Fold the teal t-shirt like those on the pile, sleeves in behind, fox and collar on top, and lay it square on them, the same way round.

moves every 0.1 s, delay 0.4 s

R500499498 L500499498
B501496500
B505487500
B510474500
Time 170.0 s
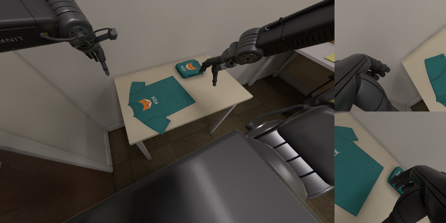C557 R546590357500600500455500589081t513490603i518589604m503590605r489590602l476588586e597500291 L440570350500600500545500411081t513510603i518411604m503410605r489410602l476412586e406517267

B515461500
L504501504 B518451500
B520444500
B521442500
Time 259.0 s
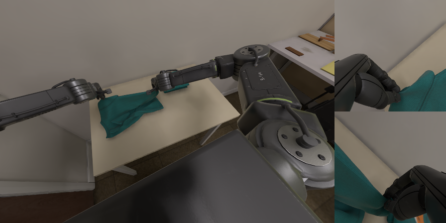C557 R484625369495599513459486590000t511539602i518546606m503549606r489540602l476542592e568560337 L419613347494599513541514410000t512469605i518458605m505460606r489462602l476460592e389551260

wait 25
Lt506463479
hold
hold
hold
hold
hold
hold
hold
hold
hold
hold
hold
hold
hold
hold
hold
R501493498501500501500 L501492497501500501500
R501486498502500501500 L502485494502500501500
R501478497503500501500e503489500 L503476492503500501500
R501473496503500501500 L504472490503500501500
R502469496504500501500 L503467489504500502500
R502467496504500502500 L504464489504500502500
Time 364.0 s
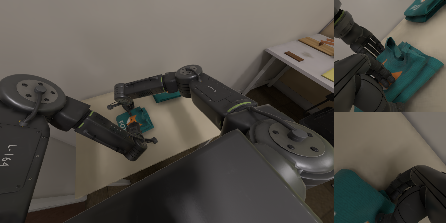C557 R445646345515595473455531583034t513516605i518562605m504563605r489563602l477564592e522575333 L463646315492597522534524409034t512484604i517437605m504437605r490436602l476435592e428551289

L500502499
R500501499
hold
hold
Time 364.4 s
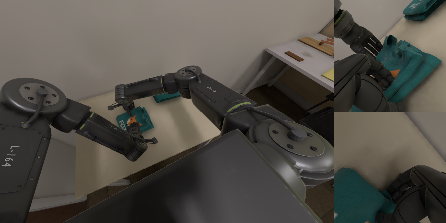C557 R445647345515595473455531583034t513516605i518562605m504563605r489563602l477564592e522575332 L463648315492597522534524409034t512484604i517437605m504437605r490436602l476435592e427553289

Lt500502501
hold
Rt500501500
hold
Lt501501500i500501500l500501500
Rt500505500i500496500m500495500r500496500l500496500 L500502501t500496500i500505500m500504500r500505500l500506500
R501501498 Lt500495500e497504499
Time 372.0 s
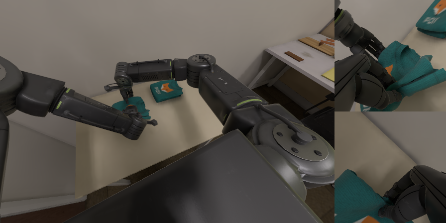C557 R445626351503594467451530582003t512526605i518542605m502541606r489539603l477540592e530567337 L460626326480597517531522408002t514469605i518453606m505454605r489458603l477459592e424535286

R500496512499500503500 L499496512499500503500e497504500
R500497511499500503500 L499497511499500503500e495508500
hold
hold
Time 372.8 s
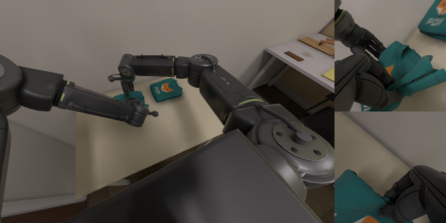C557 R444623359497593464450530581003t512526605i518542605m502541606r489539603l477540592e531567337 L459623333474596514529521407002t514469605i518453606m505454605r489458603l477459592e425535286

B504487500
B507473500
B511459500
B514449500
B517442500
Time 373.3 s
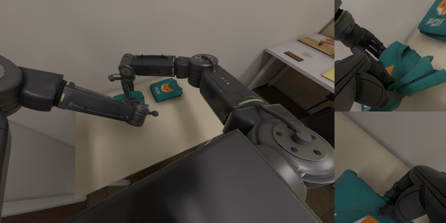C557 R445623359497593464450530581003t512526605i518542605m502541606r489539603l477540592e532567337 L460623334474596514529521407002t514469605i518453606m505454605r489458603l477459592e425535286

B517439500
B517440500
B515446499
B513454499
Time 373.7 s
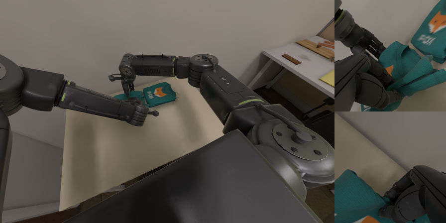C557 R445623360497593464450530581003t512526605i518542605m502541606r489539603l477540592e532567338 L460623334474596514529521407002t514469605i518453606m505454605r489458603l477459592e425536287

L499499498 B510466500
B506480500
hold
hold
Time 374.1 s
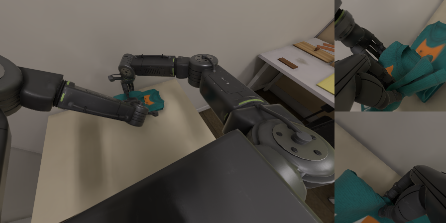C557 R444623359496593464450530581003t512526605i518542605m502541606r489539603l477540592e531567337 L459623333474596514529521407002t514469605i518453606m505454605r489458603l477459592e424535285

hold
hold
hold
hold
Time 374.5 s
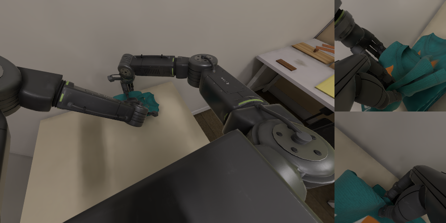C557 R444623358496593464450530581003t512526605i518542605m502541606r489539603l477540592e531567336 L459623333474596514529521407002t514469605i518453606m505454605r489458603l477459592e423535285

hold
hold
hold
hold
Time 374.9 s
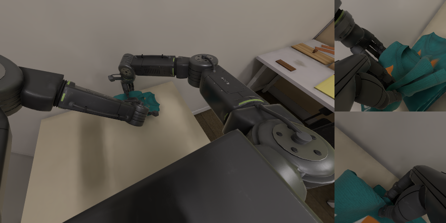C557 R444623359496593464450530581003t512526605i518542605m502541606r489539603l477540592e531567337 L459623334474596514529521407002t514469605i518453606m505454605r489458603l477459592e424535286

hold
hold
hold
hold
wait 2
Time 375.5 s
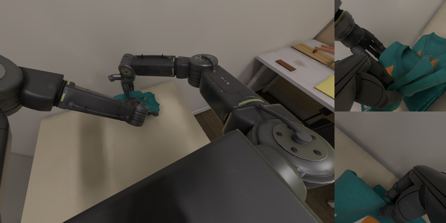C557 R444623359496593464450530581003t512526605i518542605m502541606r489539603l477540592e532567337 L460623334474596514529521407002t514469605i518453606m505454605r489458603l477459592e424535286

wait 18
R502500502 L501500502
R504500505 L503500505500501500500
R506501508500501499500 L504501508500501499500
R507502510 L505502510
R508503512500502499500 L506503510500502499500
R508504513501502499500 L506504511501502499500e499512502
R508505513501502498500 L507505511501502499500e497516502
R508506512501502498500 L506506511501502498500e497519502
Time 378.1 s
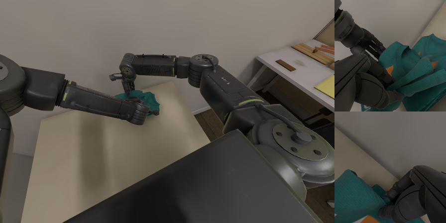C557 R445623360496593464450530581003t512526605i518542605m502541606r489539603l477540592e532567337 L460623335474596514528521406002t514469605i518453606m505454605r489458603l477459592e425536286

R508507511500502498500 L506507511e499515502
R508508511500502498500 L506508510500502498500e501512502
R507508510501502498500 L506509508501502498500e501513502
R506509508502502497500 L505509507501502497500e499512501
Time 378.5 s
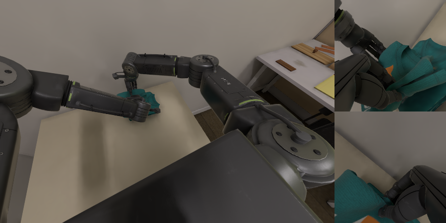C557 R448625365497593464452530583003t512526605i518542605m502541606r489539603l477540592e532568337 L462625339475596515527521406002t514469605i518453606m505454605r489458603l477459592e425539287

R505510506503501496500 L505511506502502496500e496516500
R505512505503501495500 L504512505503501495500e494518499
R504513504503500494500 L504514504503501494500e491524498
R504514503503500494500 L504514503503500494500e492524498
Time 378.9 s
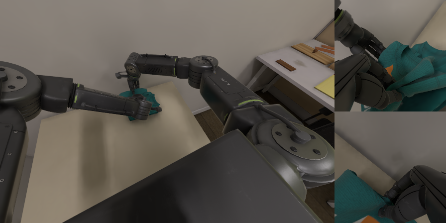C557 R450627368498593464455531583003t512526605i518542605m502541606r489539603l477540592e532568337 L464627343478596515525521406002t515469605i518453606m505454605r489459603l477459592e425543288

R503513502503500494500 L503514502503500494500
R503513501503501494500 L503513501503500495500e491523496
R502512501502501495500 L502512500503500495500e490523495
R502511500502500496500 L502511500503500495500e490525494
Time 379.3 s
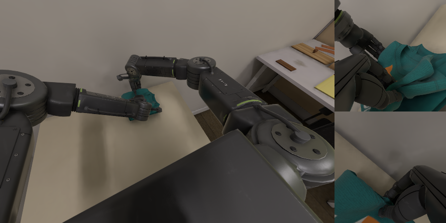C557 R452631371503594467457531585003t512526605i518542605m502541606r489539603l477540592e531569337 L466631345483597518525522406002t515469605i518453606m505454605r489459603l477459592e424548288

R502510500502500496500 L501510500e491522494
R502509499502500496500 L501509499502500496500e492521494
R502508499502500497500 L501508499502500497500e493520494
R501507499502500497500 L500507500502500497500e493517494
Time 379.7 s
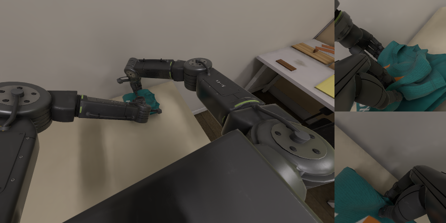C557 R453635372508595469459531586003t512526605i518542605m502541606r489539603l477540592e528570336 L467635345488597520526523406002t514469605i518453606m505454605r489459603l477459592e422554287

Le496513496
hold
L500504500
hold
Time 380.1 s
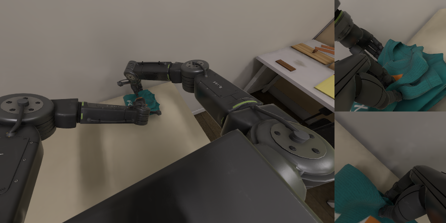C557 R453638372511595471460531586003t512526605i518542605m502541606r489539603l477540592e526571335 L467638346491597522527524407002t514469605i518453606m505454605r489459603l477459592e419561285

hold
R501501499 L500501500
R501498499 L500498500
hold
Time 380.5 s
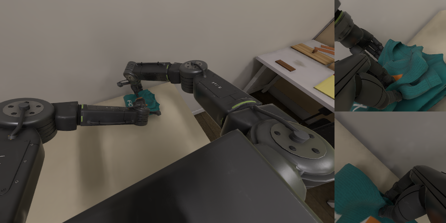C557 R453638373513595472461530587003t512526605i518542605m502541606r489539603l477540592e525571335 L467638347493597524528525407002t515469605i518453606m505454605r489459602l477459592e418564285

hold
hold
hold
R501499500t505537482i498482491m502490494r500501500l499502500 L501499498t503467483i498519491m499507497r500501500l499498500
R500499501t503521492i499498498m501501498r499509501l498507501 L501499497t500484493i499507496m499499499r500493501l498491501
